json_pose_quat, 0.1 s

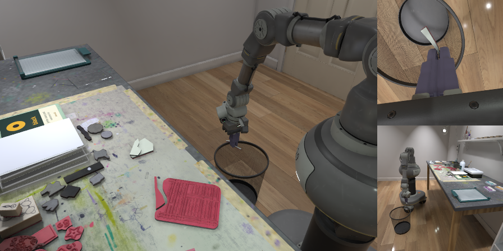R 342 -390 430, -1 1 -100, 80 60 0, 3. Camera 319 594 1215, 18 -79 -58, -98 -21 -1
{"arm": {"position": [0.342, -0.390, 0.430], "rotation": [0.006, -0.447, -0.894, -0.002], "gripper": 0.003}}

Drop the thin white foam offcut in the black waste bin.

{"arm": {"position": [0.338, -0.412, 0.377], "rotation": [0.000, -0.446, -0.895, 0.001], "gripper": 0.000}}
